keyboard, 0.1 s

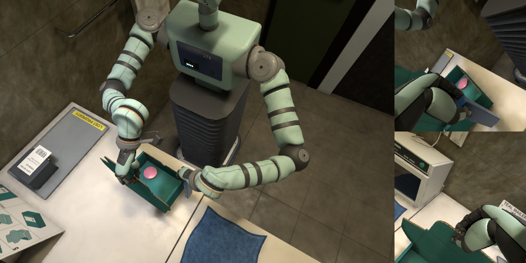R -199 658 214, 17 98 -12, -58 0 -81, 0, tips 13 36 103, 18 45 104, 4 46 104. L -51 784 241, -3 100 -6, 81 -1 -58, 9, tips 13 -28 104, 17 -49 106, 4 -50 105. Base. Camera 1757, -2 87 49, 100 2 0

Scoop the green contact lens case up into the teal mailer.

R> r2 s1 L> x9
